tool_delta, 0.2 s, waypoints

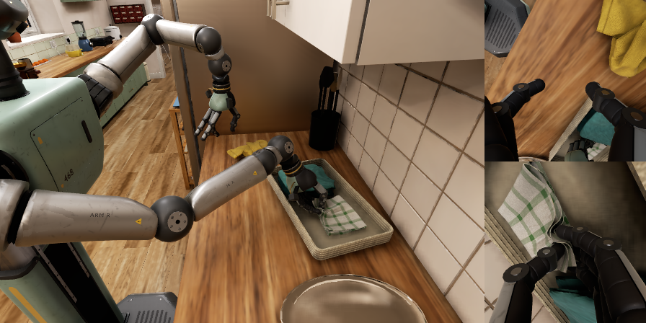R 217 579 614, 53 84 -14, -79 54 30, 1, tips 0 -9 146, 23 -1 145, 0 10 149, -23 3 147. L -82 425 862, -1 100 0, 82 1 58, 48, tips 0 34 145, 23 -101 130, 0 -32 147, -23 -101 131. Base. Camera 1524, -2 55 84, 100 4 0

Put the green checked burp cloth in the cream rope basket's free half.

R501499500500500500502t500494499i500514502m500503498r500510500 L500500500500500499499t500500500i500499499m500500500r500497497 B500500500
